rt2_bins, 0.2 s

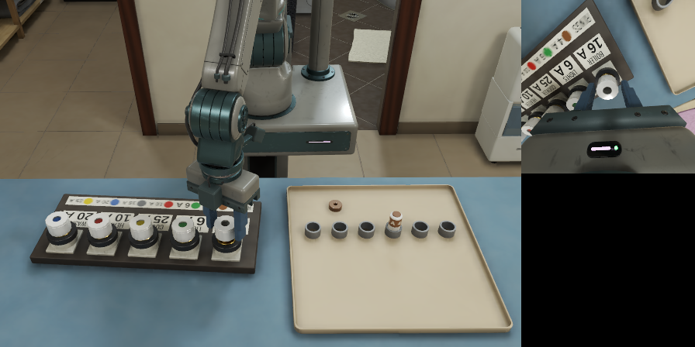R 525 -69 82, 1 0 -100, 53 85 0, 48. Base. Camera 1145 -11 710, -77 0 -64, 1 100 -1

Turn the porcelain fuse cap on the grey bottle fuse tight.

0 128 128 128 128 128 133 144 128 128 128
